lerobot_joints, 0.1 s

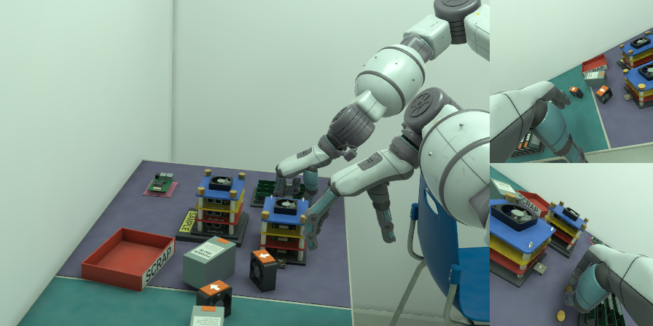R joints 1 109 3 121 41 -41 86, 641 -482 27, 4 0 -100, 96 -26 4, 7, tips 22 39 153, 24 77 155, 9 56 78. L joints 119 29 -83 123 54 -97 90, 641 -50 179, 0 0 -100, -100 0 0, 119, tips 22 14 152, 30 -130 154, 6 -130 154. Torso joints 368. Camera 1000 915 695, -15 -92 -36, -99 15 5
{"right_j1.pos": 1.3, "right_j2.pos": 109.1, "right_j3.pos": 2.8, "right_j4.pos": 120.9, "right_j5.pos": 41.0, "right_j6.pos": -41.0, "right_j7.pos": 85.7, "right_grip.pos": 6, "right_thumb_x.pos": 21.8, "right_thumb_y.pos": 39.4, "right_thumb_z.pos": 152.8, "right_index_x.pos": 23.6, "right_index_y.pos": 77.2, "right_index_z.pos": 154.9, "right_middle_x.pos": 8.9, "right_middle_y.pos": 55.7, "right_middle_z.pos": 78.3, "left_j1.pos": 119.3, "left_j2.pos": 28.9, "left_j3.pos": -82.8, "left_j4.pos": 123.1, "left_j5.pos": 54.1, "left_j6.pos": -97.5, "left_j7.pos": 89.5, "left_grip.pos": 100, "left_thumb_x.pos": 21.5, "left_thumb_y.pos": 13.6, "left_thumb_z.pos": 151.9, "left_index_x.pos": 29.9, "left_index_y.pos": -129.7, "left_index_z.pos": 153.6, "left_middle_x.pos": 5.8, "left_middle_y.pos": -130.2, "left_middle_z.pos": 154.5, "t1.pos": 367.6}

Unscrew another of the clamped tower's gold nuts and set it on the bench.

{"right_j1.pos": 6.9, "right_j2.pos": 110.8, "right_j3.pos": -0.5, "right_j4.pos": 122.0, "right_j5.pos": 44.9, "right_j6.pos": -40.9, "right_j7.pos": 83.9, "right_grip.pos": 11, "right_thumb_x.pos": 21.8, "right_thumb_y.pos": 34.7, "right_thumb_z.pos": 152.9, "right_index_x.pos": 22.8, "right_index_y.pos": 80.7, "right_index_z.pos": 154.8, "right_middle_x.pos": 8.9, "right_middle_y.pos": 54.7, "right_middle_z.pos": 87.4, "left_j1.pos": 119.3, "left_j2.pos": 29.0, "left_j3.pos": -82.8, "left_j4.pos": 123.1, "left_j5.pos": 54.1, "left_j6.pos": -97.5, "left_j7.pos": 89.5, "left_grip.pos": 100, "left_thumb_x.pos": 21.5, "left_thumb_y.pos": 13.6, "left_thumb_z.pos": 151.9, "left_index_x.pos": 29.9, "left_index_y.pos": -129.7, "left_index_z.pos": 153.6, "left_middle_x.pos": 5.8, "left_middle_y.pos": -130.2, "left_middle_z.pos": 154.5, "t1.pos": 367.5}
